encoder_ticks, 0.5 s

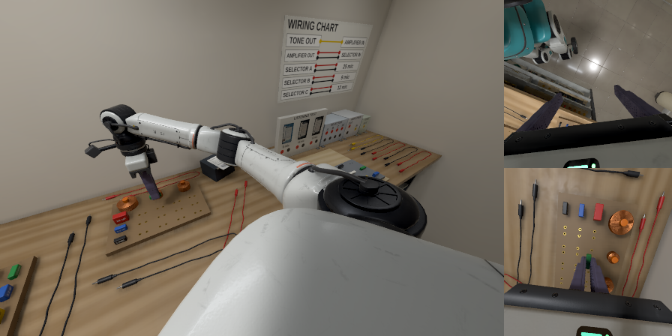R joints 80 35 -65 60 -107 103 -34, 590 -314 954, -1 0 -100, 82 -57 -1, 11. L joints 144 77 -101 125 126 -116 55, 270 331 1143, 0 0 -100, 0 100 0, 128. Torso joints 367. Base. Head -64 35. Camera 108 -79 1353, 36 -74 -57, -90 -44 0
2958,2445,1311,2731,831,3221,1665,11,3688,2925,894,3472,3478,732,2676,128,367,0,0,2048,1318,2444

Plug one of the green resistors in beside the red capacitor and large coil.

2946,2371,1291,2627,805,3159,1637,0,3687,2925,894,3471,3478,732,2676,128,367,0,0,2048,1318,2444
